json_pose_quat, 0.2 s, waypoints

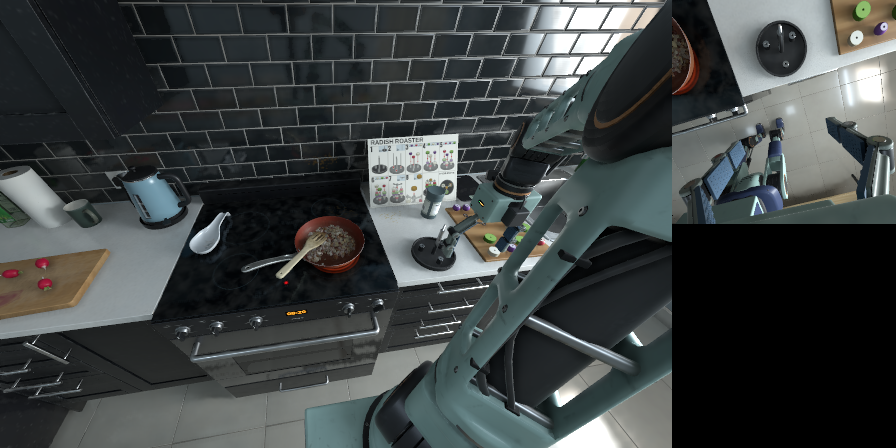R 338 -271 232, 1 0 -100, -2 -100 0, 130. Base. Camera 2 123 671, 74 -11 -67, -14 -99 0
{"arm": {"position": [0.338, -0.271, 0.232], "rotation": [0.001, 1.000, -0.011, 0.007], "gripper": 0.130}, "base": [0.000, 0.000, 0.000]}

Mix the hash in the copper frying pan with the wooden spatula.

{"arm": {"position": [0.426, -0.202, 0.219], "rotation": [0.004, 0.999, -0.032, 0.028], "gripper": 0.064}}
